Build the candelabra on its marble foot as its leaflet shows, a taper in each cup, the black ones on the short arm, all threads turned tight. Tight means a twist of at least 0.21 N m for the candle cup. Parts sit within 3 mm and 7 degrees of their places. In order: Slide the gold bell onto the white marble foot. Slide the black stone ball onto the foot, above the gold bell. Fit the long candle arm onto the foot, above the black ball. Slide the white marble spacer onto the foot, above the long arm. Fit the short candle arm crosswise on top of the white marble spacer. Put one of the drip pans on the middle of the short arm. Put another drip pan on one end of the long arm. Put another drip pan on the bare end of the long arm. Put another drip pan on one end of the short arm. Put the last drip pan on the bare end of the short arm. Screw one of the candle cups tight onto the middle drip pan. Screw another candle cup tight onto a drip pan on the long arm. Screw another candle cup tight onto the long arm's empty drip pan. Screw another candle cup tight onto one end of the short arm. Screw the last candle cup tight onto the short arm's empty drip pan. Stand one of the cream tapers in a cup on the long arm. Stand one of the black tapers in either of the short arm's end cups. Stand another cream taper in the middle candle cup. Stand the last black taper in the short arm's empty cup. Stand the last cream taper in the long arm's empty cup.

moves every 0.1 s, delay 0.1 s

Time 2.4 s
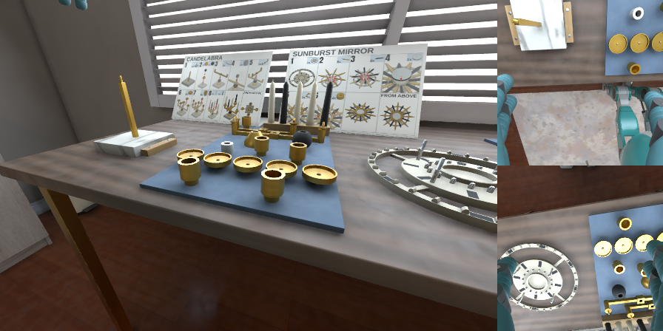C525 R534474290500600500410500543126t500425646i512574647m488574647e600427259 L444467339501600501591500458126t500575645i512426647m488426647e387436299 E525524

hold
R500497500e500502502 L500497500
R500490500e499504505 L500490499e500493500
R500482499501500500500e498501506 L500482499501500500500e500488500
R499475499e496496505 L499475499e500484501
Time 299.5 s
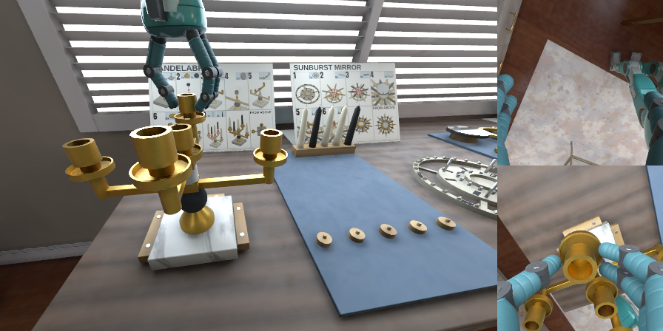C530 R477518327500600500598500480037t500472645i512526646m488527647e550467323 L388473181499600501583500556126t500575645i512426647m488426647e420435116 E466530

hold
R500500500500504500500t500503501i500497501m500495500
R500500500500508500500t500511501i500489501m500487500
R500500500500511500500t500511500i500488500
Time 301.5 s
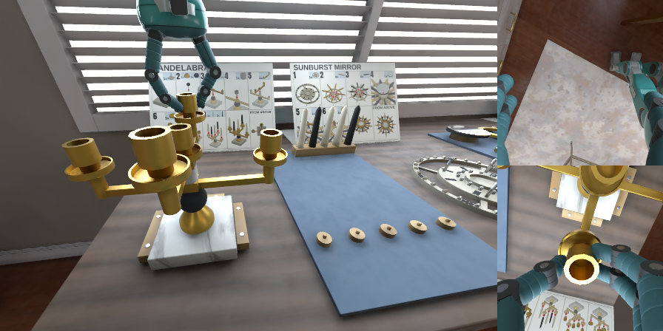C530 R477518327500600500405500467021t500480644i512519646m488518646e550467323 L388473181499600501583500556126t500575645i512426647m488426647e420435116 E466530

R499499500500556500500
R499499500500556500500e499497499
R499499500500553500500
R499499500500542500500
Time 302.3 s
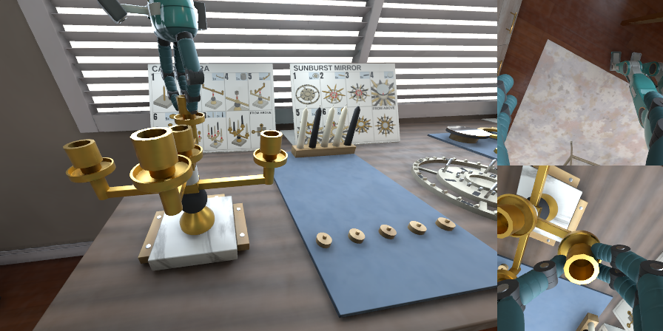C530 R477519326500600500446500584021t500480644i512519646m488518646e550467323 L388473181499600501583500556126t500575645i512426647m488426647e420435116 E466530

R500499501500521500500
R500499501500521500500
R500499501500521500500e500496500
R500499501500521500500
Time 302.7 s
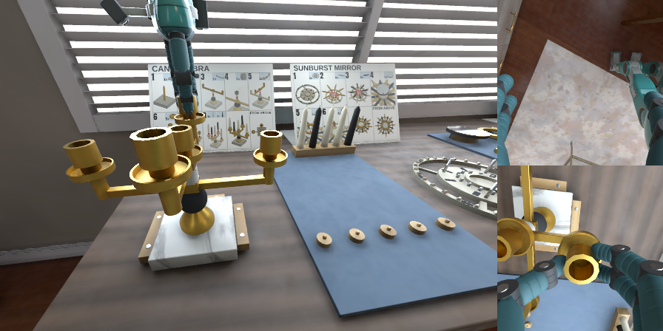C530 R477519326500600500475500597021t500480644i512518646m488518646e550467323 L388473181499600501583500556126t500575645i512426647m488426647e420435116 E466530

R500499501500521500500
R500499501500521500500
R499499501500521500500
R499499501500521500500
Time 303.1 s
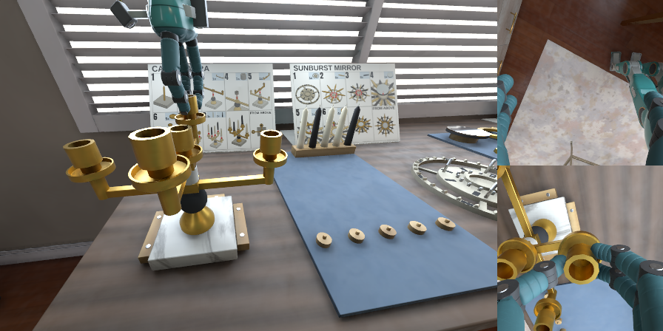C530 R477519326500600500506500600021t500480644i512518646m488518646e550467323 L388473181499600501583500556126t500575645i512426647m488426647e420435116 E466530

R500499501500520500500
R500499501500516500500
R499499501500511501500
R499499501500508501500
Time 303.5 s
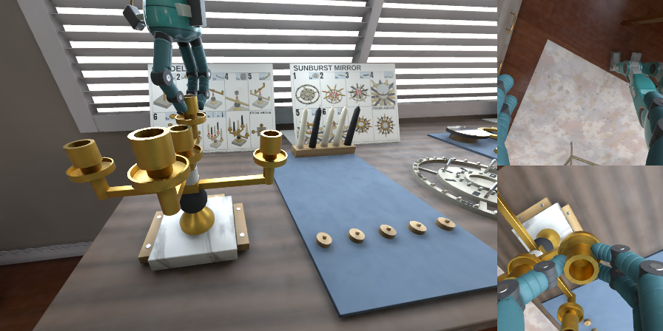C530 R477519326501600500533499594021t500480644i512518646m488519646e550467323 L388473181499600501583500556126t500575645i512426647m488426647e420435116 E466530

R499499501500507500500
R499499501499507500500
R500500500500499500500
hold
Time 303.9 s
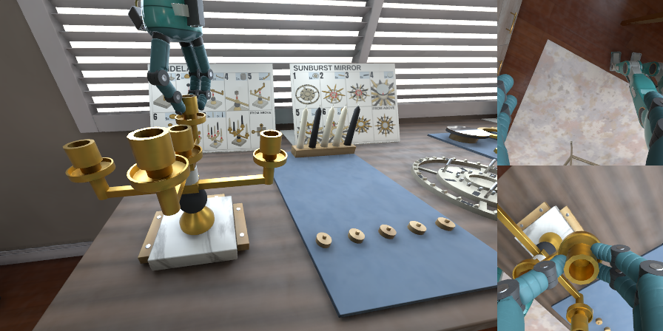C530 R477519326500600500542500591021t500480644i512518646m488519646e550467323 L388473181499600501583500556126t500575645i512426647m488426647e420435116 E466530

hold
hold
hold
R499500500500497500500t500522491i500483494m500481493
R498500500500494500500t500508497i500494498m500493498
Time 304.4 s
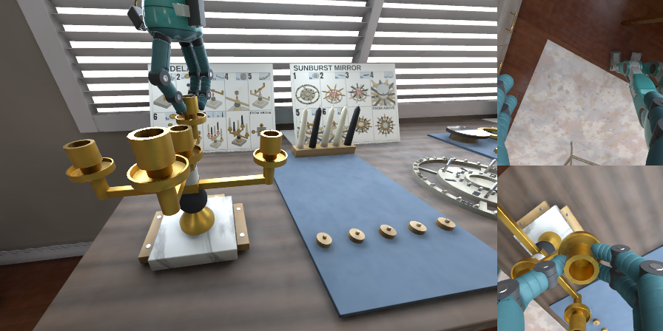C530 R477519326500600501539499592021t500480644i512518646m488519646e551467323 L388473181499600501583500556126t500575645i512426647m488426647e420435116 E466530

R498498500500498500500t500499500i500501500m500501500
R499495500500505500500t500498500i500502500m500502500
R500490500t500498500i500503500m500503500
R500483500t500497500i500504500m500504500
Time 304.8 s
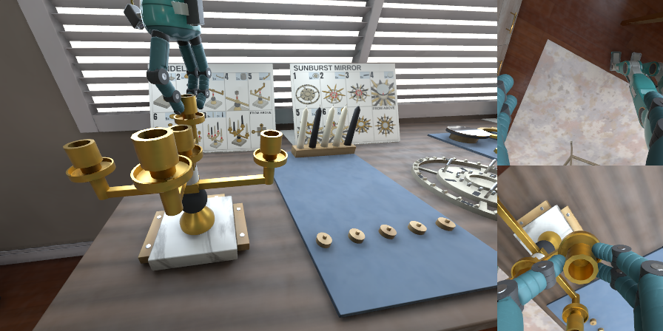C530 R476518326500600501538499593026t500477645i512520646m488520646e550467323 L388473181499600501583500556126t500575645i512426647m488426647e420435116 E466530

R502473501500495500500t500493500i500507500m500507500
R506468504499489500500t500494500
R519480515499484500500
R533499526500482500500i500502500
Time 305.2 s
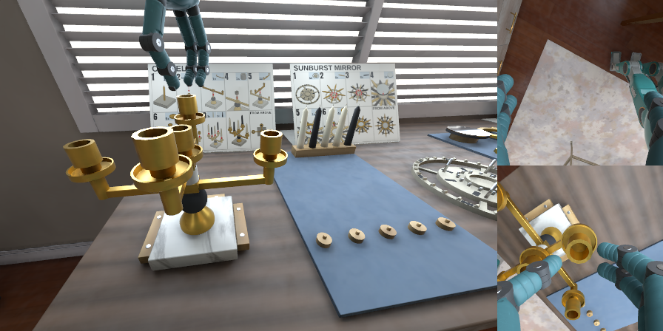C530 R477508327500600501531499595037t500472645i512526646m488526647e550462323 L388473181499600501583500556126t500575645i512426647m488426647e420435116 E466530

R541510532500482500500
R543512533500481500500e538502499
R542513532500481500500e536501497
R542513533500481500500e533502496
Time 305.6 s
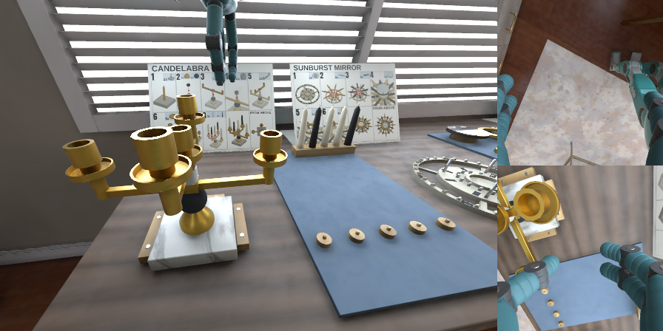C530 R494510340500600500504500600041t500470645i512528646m488528647e565463323 L388473181499600501583500556126t500575645i512426647m488426647e420435116 E466530

R543514534500481500500
R543513534500481500500
R542512533500481500500
R543513533500481500500
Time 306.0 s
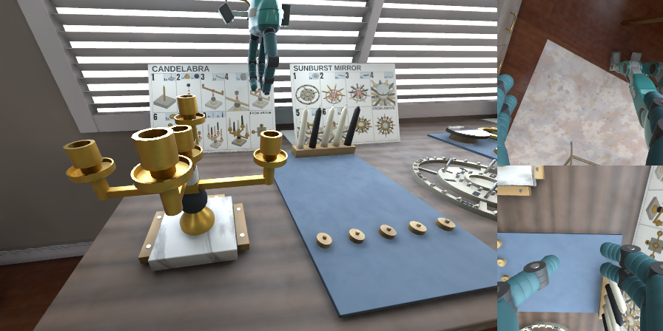C530 R512516354500600500476500597041t500470645i512528646m488528647e579464321 L388473181499600501583500556126t500575645i512426647m488426647e420435116 E466530

R543513533501481500500
R542513533501481500500
R541513532500481500500
R537512530500483500500e505501498
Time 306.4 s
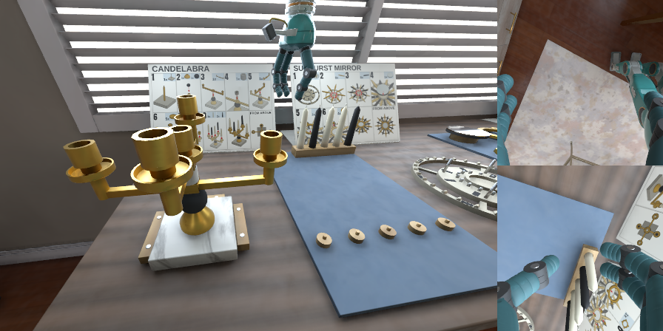C530 R531521368500600500450500586041t500470645i512528646m488528647e587466319 L388473181499600501583500556126t500575645i512426647m488426647e420435116 E466530

R528508523501487500500
R518505514501492499500
R508503506
R502501501500499500500
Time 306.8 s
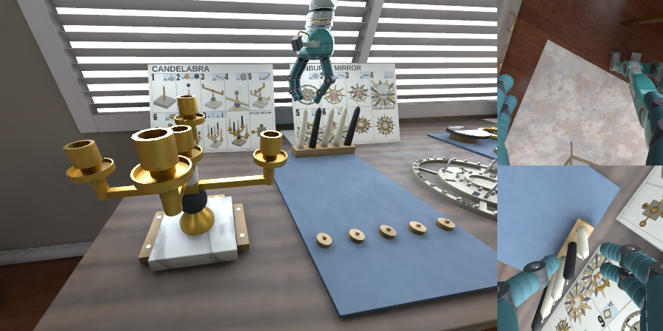C530 R544525378500600500434500575041t500470645i512528646m488528647e588467318 L388473181499600501583500556126t500575645i512426647m488426647e420435116 E466530

hold
hold
R500506500t500503500i500496500m500496500
R500513501t500504500i500495500m500495500
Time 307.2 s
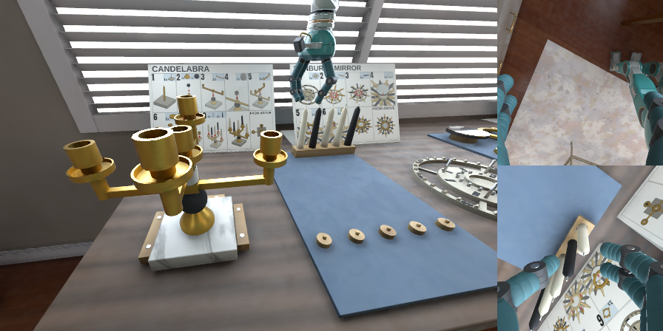C530 R545525378500600499433500574041t500470645i512528646m488528647e588467318 L388473181499600501583500556126t500575645i512426647m488426647e420435116 E466530

R499523501m500495500
R499529501501499499500t500504500i500496500m500496500
R500530501t500500501i500499500m500499500
R500526500t500507498i500494498m500494498
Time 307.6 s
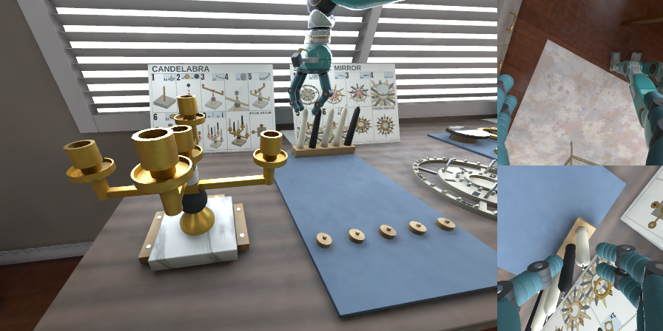C530 R545534379501600500433501574032t500474645i512523646m488523647e587471319 L388473181499600501583500556126t500575645i512426647m488426647e420435116 E466530

R501521500t500502500i500499500m500499500
R501515500t500508498i500494499m500494499
R500508500t500499501i500502501m500502501
R499503500
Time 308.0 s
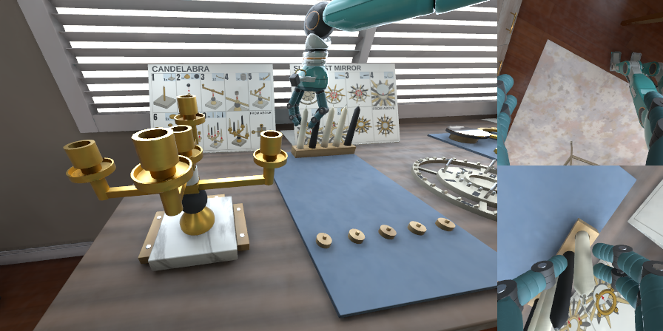C530 R545544379501600500433500574024t500479644i512520646m488520646e587475319 L388473181499600501583500556126t500575645i512426647m488426647e420435116 E466530

Ri500503501m500503501
R500500500
Rt500503500i500496500m500496500
Rt500504500i500495500m500495500
Rt500504500i500495500m500495500
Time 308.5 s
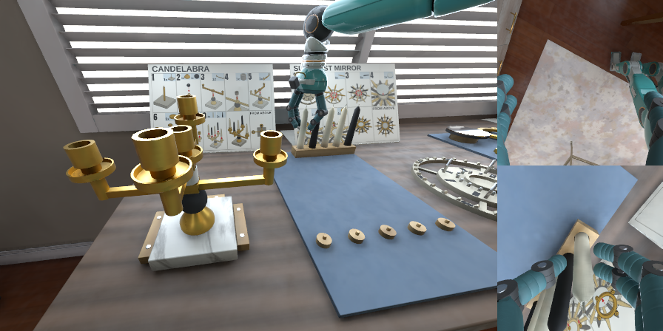C530 R545544379501600500433500574026t500478645i512521647m488521647e587475319 L388473181499600501583500556126t500575645i512426647m488426647e420435116 E466530

Rt500504500i500495500m500495500
Rt500504500i500495500m500495500
Rt500504500i500495500m500495500
Rt500504500i500495500m500495500
